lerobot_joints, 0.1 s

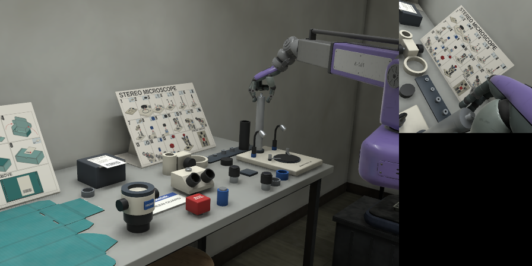R joints 43 92 207 31 -72 -60, 658 -429 240, -1 -1 -100, 97 23 -1, 38, tips 15 21 122, 24 74 123, 7 74 123, -9 31 79, -18 33 70. Torso joints 700. Base. Camera -48 1162 530, 51 -82 -24, -85 -53 3
{"j1.pos": 42.8, "j2.pos": 91.9, "j3.pos": 207.2, "j4.pos": 30.9, "j5.pos": -71.8, "j6.pos": -60.5, "grip.pos": 40, "thumb_x.pos": 14.9, "thumb_y.pos": 21.1, "thumb_z.pos": 122.0, "index_x.pos": 23.6, "index_y.pos": 73.9, "index_z.pos": 123.3, "middle_x.pos": 6.7, "middle_y.pos": 73.7, "middle_z.pos": 122.9, "ring_x.pos": -8.6, "ring_y.pos": 31.2, "ring_z.pos": 78.6, "little_x.pos": -18.4, "little_y.pos": 32.6, "little_z.pos": 70.2, "t1.pos": 699.6, "forward.pos": 0.0, "left.pos": 0.0, "turn_left.pos": 0.0}

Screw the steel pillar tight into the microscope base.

{"j1.pos": 43.7, "j2.pos": 91.8, "j3.pos": 243.3, "j4.pos": 35.8, "j5.pos": -82.7, "j6.pos": -77.2, "grip.pos": 28, "thumb_x.pos": 14.9, "thumb_y.pos": 26.4, "thumb_z.pos": 122.0, "index_x.pos": 23.6, "index_y.pos": 65.4, "index_z.pos": 123.3, "middle_x.pos": 6.7, "middle_y.pos": 68.4, "middle_z.pos": 122.9, "ring_x.pos": -8.7, "ring_y.pos": 31.2, "ring_z.pos": 77.8, "little_x.pos": -18.1, "little_y.pos": 32.6, "little_z.pos": 70.4, "t1.pos": 699.6, "forward.pos": 0.0, "left.pos": 0.0, "turn_left.pos": 0.0}
